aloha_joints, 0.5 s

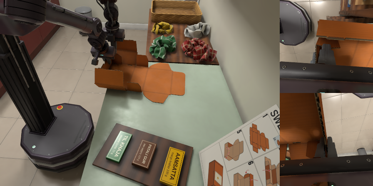R joints 100 20 -125 103 -30 6 84, 433 53 47, 0 46 -89, -100 1 0, 5. L joints 104 27 -116 103 -68 7 74, 457 103 83, 0 0 -100, 100 0 0, 0. Torso joints 734. Base. Camera 753 -792 641, -12 72 -68, 98 18 1
[1.809, 0.475, -2.024, 1.798, -1.187, 0.127, 1.297, 0.00, 1.750, 0.342, -2.186, 1.795, -0.515, 0.112, 1.461, 0.05, 0.734, 0.000, 0.000, 0.000]

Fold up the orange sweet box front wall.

[1.829, 0.454, -2.013, 1.728, -1.209, 0.176, 1.251, 0.00, 1.751, 0.347, -2.184, 1.810, -0.517, 0.100, 1.465, 0.00, 0.734, 0.000, 0.000, 0.000]
